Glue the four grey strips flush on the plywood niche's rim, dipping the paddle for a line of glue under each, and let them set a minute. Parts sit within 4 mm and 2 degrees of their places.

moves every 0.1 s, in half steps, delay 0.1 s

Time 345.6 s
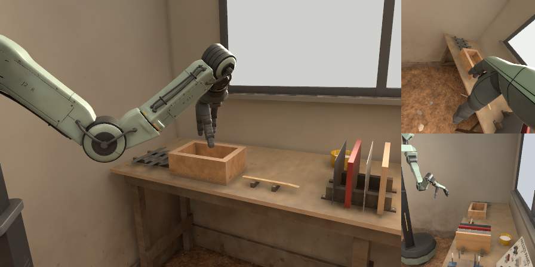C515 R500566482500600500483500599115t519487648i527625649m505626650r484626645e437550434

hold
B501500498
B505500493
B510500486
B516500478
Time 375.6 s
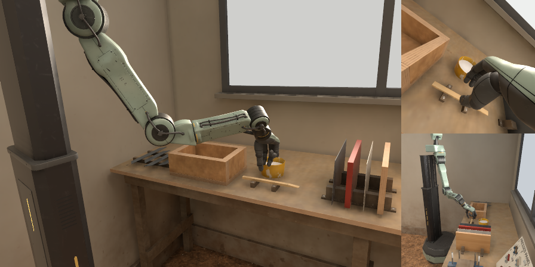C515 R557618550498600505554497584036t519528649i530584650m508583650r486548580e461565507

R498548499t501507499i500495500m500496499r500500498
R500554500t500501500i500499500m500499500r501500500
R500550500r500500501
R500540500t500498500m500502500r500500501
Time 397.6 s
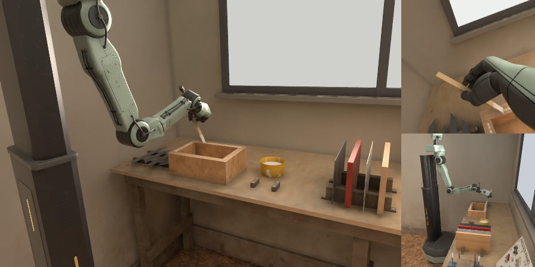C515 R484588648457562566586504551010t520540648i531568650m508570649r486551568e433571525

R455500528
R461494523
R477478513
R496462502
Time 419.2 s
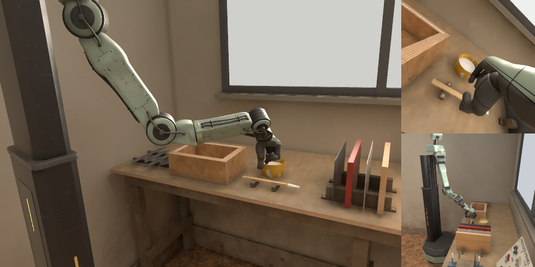C515 R558619550499600504554497584017t522531628i523581630m508553589r487548580e462564507

hold
hold
R500500500
hold
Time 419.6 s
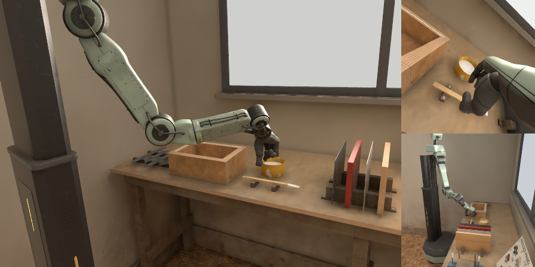C515 R557618550498600504554497584017t522531628i523581630m508553589r487548580e461565507

Rt501498505i499505507m500500505
Rt500486515i500518517m499502524
Rt502470520i501534519m498527549
Rt500465515i504536511m500564553
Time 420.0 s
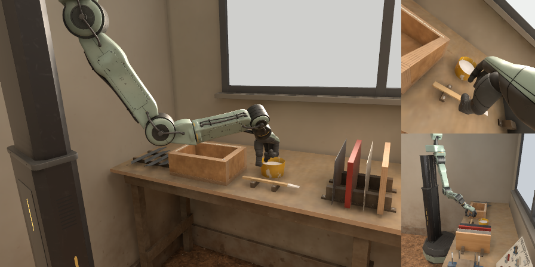C515 R557618550498600505554497584030t523524638i522593643m507552604r487548580e461564507

Rt499470505i506521503m501562535
Rt496483499i507507499m502547511
Ri505503499m501521500
hold
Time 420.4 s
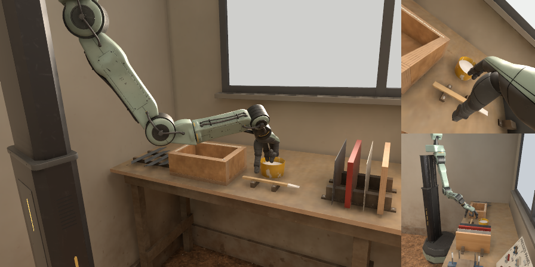C515 R557618550498600505554497584112t521489648i529621650m508619650r487548580e461564507

hold
R500502500t500501500i500496500m500497500
R500502497t500505501i500492501m500493500
R500502497t500508501i500489501m500489501
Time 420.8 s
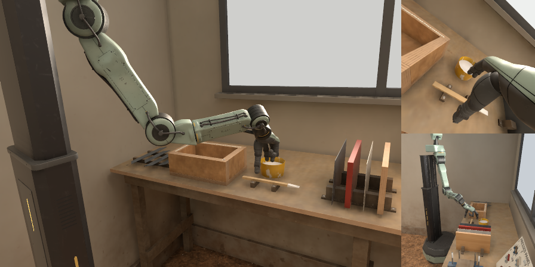C515 R557618550498600504554497584115t519488648i531622649m508624649r487548580e461564507

R500502500t500510501i500490501m500489501
R499502502500502500500t500510500i500489500m500489500
R500502500t500511500i500489500m500489500
R500502500t500511500i500490500m500489500
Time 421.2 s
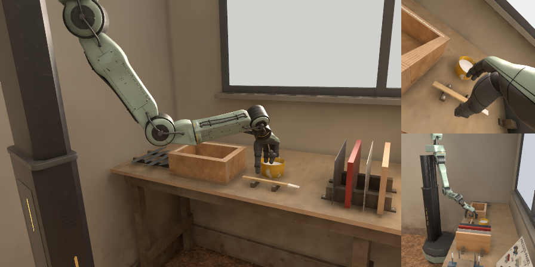C515 R557618550498600505555497584090t520500649i531608650m508610650r487548580e461565507

R500502500t500511500i500490500m500489500
R500504500t500511500i500490500m500489500
R500504500t500510500i500489500m500489500
Rt500510500i500489500m500488500
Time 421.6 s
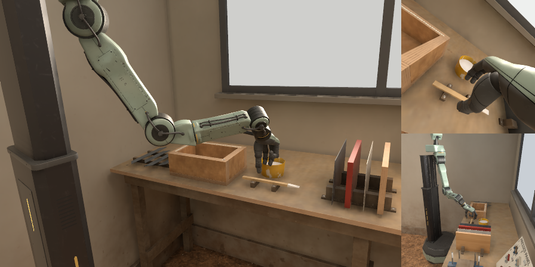C515 R557619550498600505555497584063t520513649i531595650m508596650r487548580e461565507

Rt500510500i500489500m501488500
Rt500510500i500494500m501495500
Rt500505500i500498500m500499500
Rt500502499i500496499m500497499r500500499
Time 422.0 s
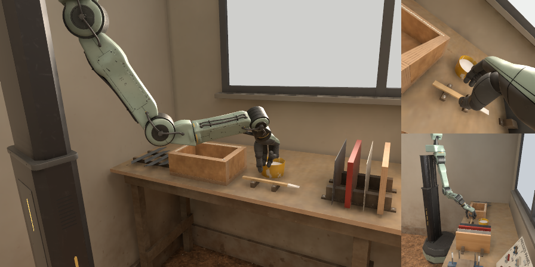C515 R557619550498600505555497584040t520525649i531584650m509585650r487548580e461565507

Rt500500499i500499500m500498500r499500500
R500514500t500503500i500499500m500498500r500500501
R499536502t500503500i500499500r500500501
R499550502t500510499i499495499m500496499r500500497
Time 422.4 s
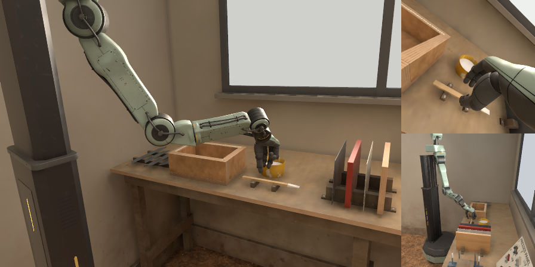C515 R557621550498600505555497584036t520527648i531583650m508583650r486548580e461565507

R502552501t500501500i500500499m500499500r500500499
R502546501i500502500
R500536500i501502501m500501501r500500502
R500524500t500502500i500497500m500496500
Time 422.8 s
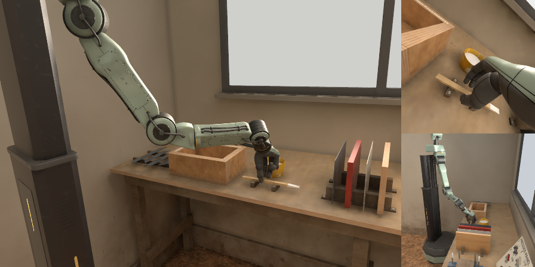C515 R557632550498600504555498584033t520530648i530582649m508582650r486548579e462564508

R500512500t500504500i500496500m500495500
R500506500i500495500m500494500
Rt500504500i500496500m500495500
Ri500496500m500495500
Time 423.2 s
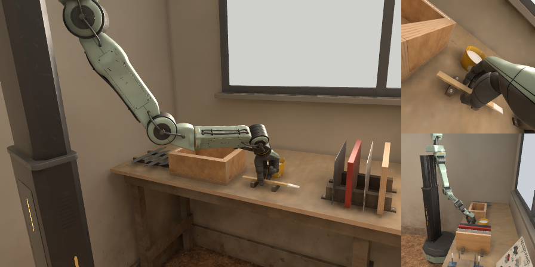C515 R557635550498600505555497584025t520533648i531578650m508576650r486548580e462564508

Rt500503500i500495500m500494500
Rt500503500i500496500m500495500
Rt500503500i500495500m500494500
Rt499504500i500495500m500494499
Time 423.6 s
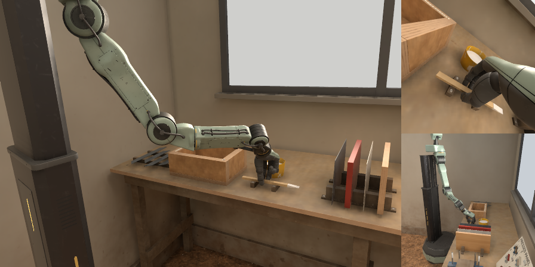C515 R557635550498600505555497584016t520536648i531572650m508570650r486548580e462564508

Rt499499500i500495500m500500499
Ri500495500
R500484500t500503499i500499499m500498499
R500458500t501515497i499496498m499492498r500500498
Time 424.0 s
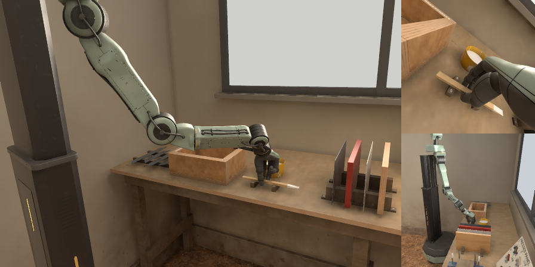C515 R557635550498600505555497584014t519535649i531568650m508569650r486548580e462564508

R499434504502500501500t503525492i498492496m499487495r500500496
R499422514505502504500t503530489i497488495m499485493
R501422531510506510500t503528490r500500496
R502430550516512515500i498487495r500500497
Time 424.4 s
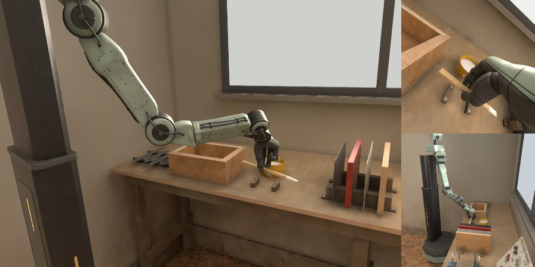C515 R557620553496600507556496583010t520539648i530568649m509568650r486548576e461564508

R506442561520516520500r500500497
R504454562521516522500r500501497
R506456563524516521500
R507460559524518521500r500501497
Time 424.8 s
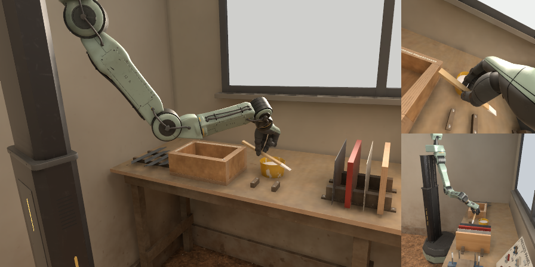C515 R557607567483596523566493575010t520538648i531567649m510568650r486549572e466562511

R509460556522518520500
R509462553521516522500r500501497
R512462553522516520500
R513464551522518520500
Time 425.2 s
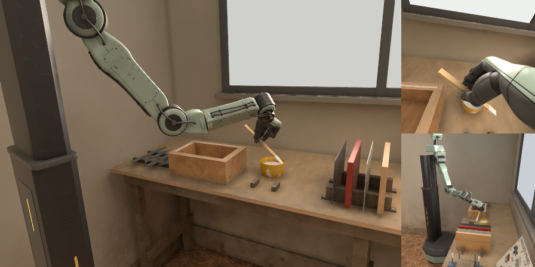C515 R559598580472586542576493564010t520538648i531567649m510568650r486550569e470558514

R513466548524518521500i497488496r500501498
R515466545524518521500
R515470542522518520500m497485492r500501499
R516470541521516519500
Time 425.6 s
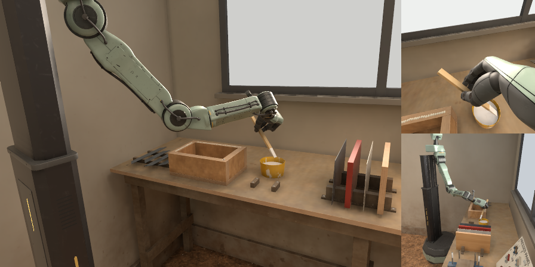C515 R562590592466572560585497552010t520538648i531568650m510568650r486551567e474555516

R511484531518514516500
R508500519510510510500
R504506508505504504500
hold
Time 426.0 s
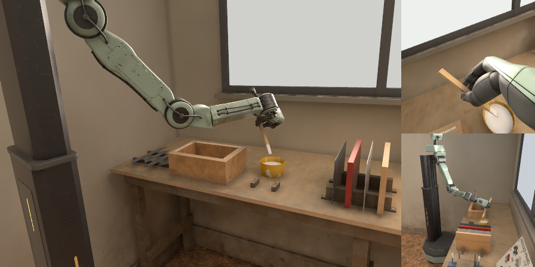C515 R564587598464562570589501545010t520538649i530568650m507567650r486552567e476553518

hold
hold
R497526500495494493500
R496552502490486487500
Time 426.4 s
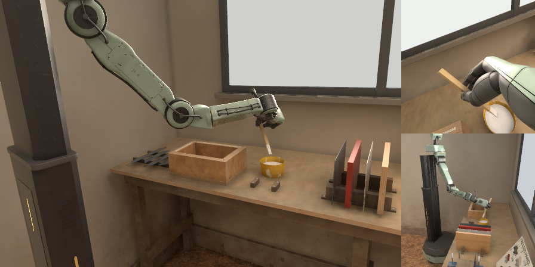C515 R564588598465562570589500545010t520538649i530568650m507567650r486552567e476553518

R496562502490484487500
R496562499491486488500
R498554499493492492500
R498542499
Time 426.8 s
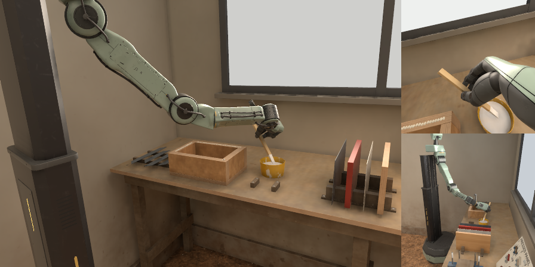C515 R563602598463570562583496555010t520538649i530568650m507567650r486552567e480550520

R498522499
R498502499
R500472500
R500444500
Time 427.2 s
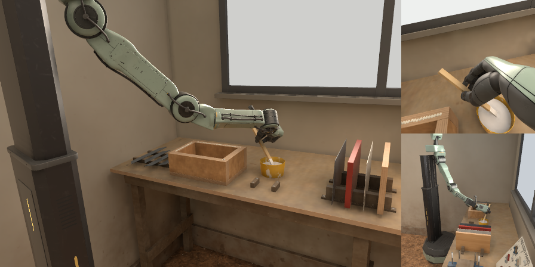C515 R563605598463570561583496555010t520538649i530568650m507567650r486552567e481549520

R500426500
R497420500
R490420497500498500500
R475426493500494500500
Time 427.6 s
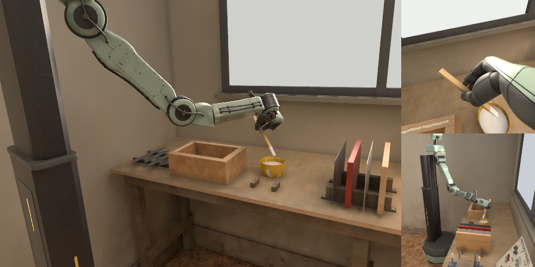C515 R563589598464571561583495555010t520538649i530568650m507567650r486552567e478552519

R448448485502490501500
R423470478502488501500t501527490
R408488471502486501500
R398496468502482501500
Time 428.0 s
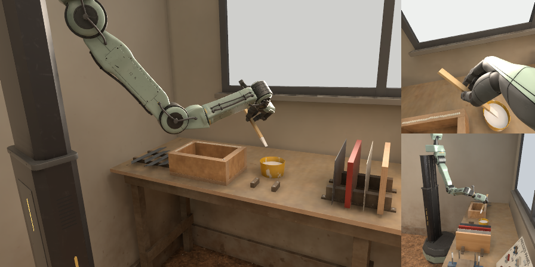C515 R550578594460571558580495560010t520538648i530568650m507567650r486552567e471557517

R396500467500482503500
R398502468500482503500
R398502468500482503500
R398500468502482501500
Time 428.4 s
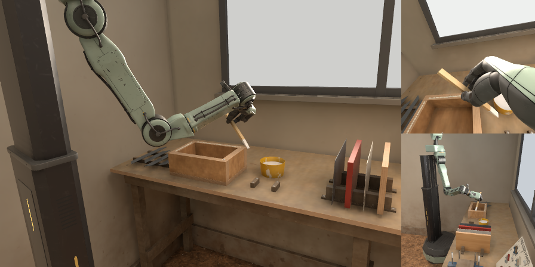C515 R527578586454571553572495569010t519538648i530568650m507567650r486552567e456566512

R396500467502482501500
R401502468500482503500
R417508473500484503500
R439516480500486503500
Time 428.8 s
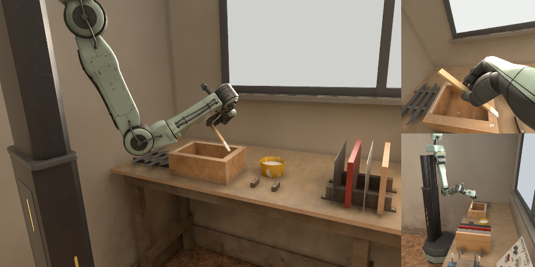C515 R504578579448571547563495577010t519538648i530568650m507567650r486552567e441572507

R466526488
R487532497
R496534499
R496530502500498500500
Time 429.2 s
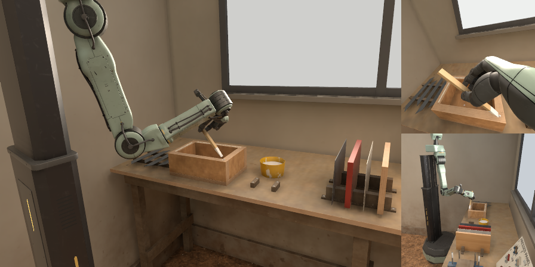C515 R498584576445570545560495580010t519538648i530568650m507567650r486552567e434574506

R481518511
R465506521
R456500527
R451500530
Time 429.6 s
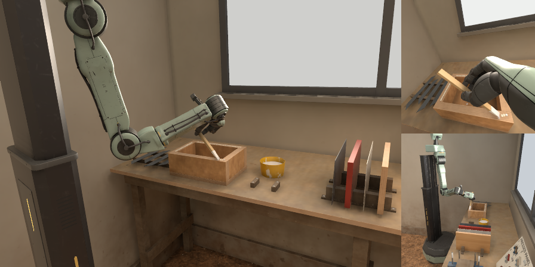C515 R493587579445570545559495581010t519538648i530568650m507567650r486552567e430575505

R451500530
R452500528
R452500528
R449500529
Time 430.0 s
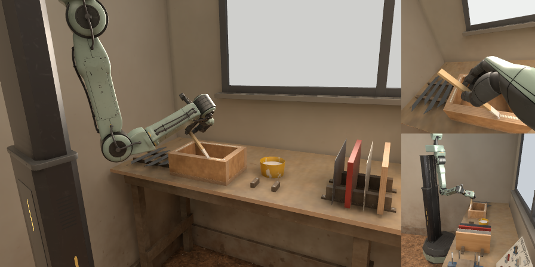C515 R482587586445571544559496581010t519538648i530568650m507567650r486552567e423576504

R451498530
R456498527
R471486518
R487474507
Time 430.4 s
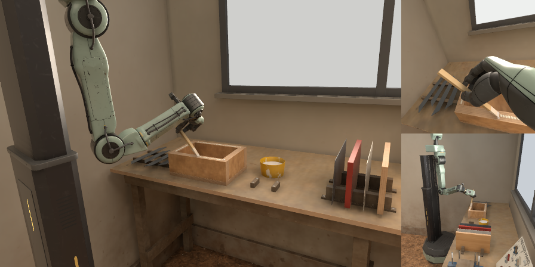C515 R471587592445571544559496580010t519538648i530568650m507567650r486552567e416576502

R506462502
R523458503500502500500
R553472504500506500500
R580488505502508501500
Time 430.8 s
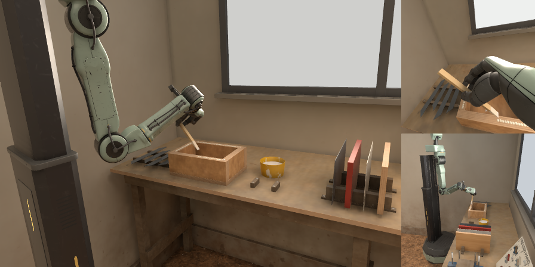C515 R474579593446571545560495580010t519538648i530568650m507567650r486552567e419576503

R597496506502510501500
R606500505500512500500
R609500504498514499500
R607498506498514499500
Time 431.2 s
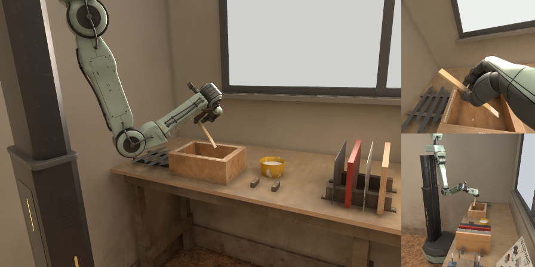C515 R496578594449570550566496575010t519538648i530568650m507567650r486552567e433574509

R606500505498512499500
R606500505500512497500
R607500506501514498500
R607500506500514500500
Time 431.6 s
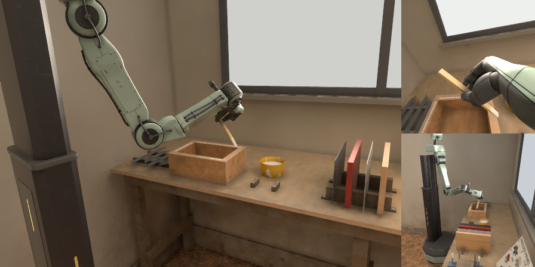C515 R521578596453570554573496568010t519538648i530568650m507567650r486552567e449569513

R606500505498512499500
R606500505500512497500
R607500506500514497500
R604500503500514497500
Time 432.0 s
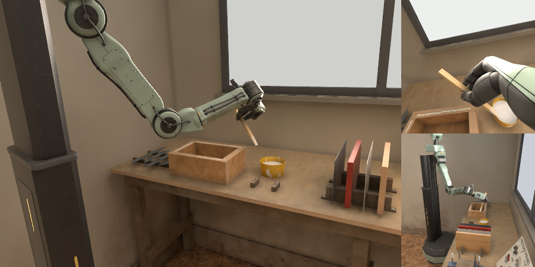C515 R545578597458570558578496562010t519538648i530568650m507567650r486552567e465561517

R587510503500512497500t500527491m499485492
R563524504498510499500
R536540503
R513548500
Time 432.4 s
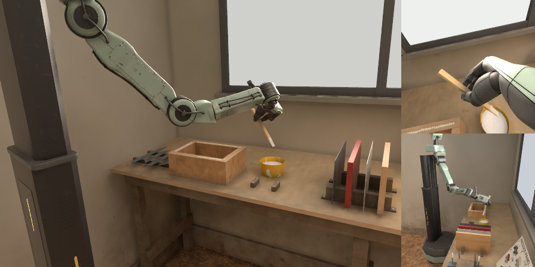C515 R562581598462570561583496556010t519538649i530567650m506567650r486552567e478552519

R500534500
hold
hold
R500500500
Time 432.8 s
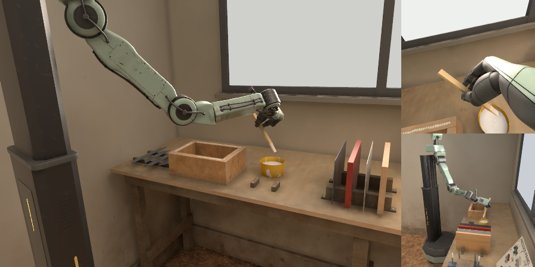C515 R563587598463570561583496556010t518538649i530567650m506567650r486552567e479551519

R502504501
R502526501
R500550503499502502500
R499564502499502504500
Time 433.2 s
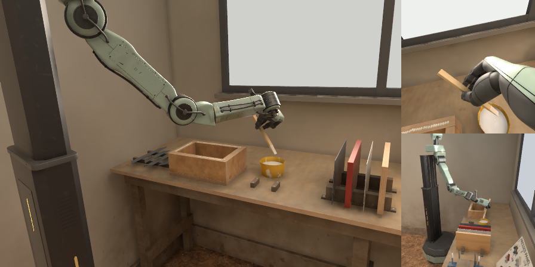C515 R563591598463570561583496555010t518538649i530567650m506567650r486552567e479551519

R499564502499500504500
R500556500
R500544500
R500524500
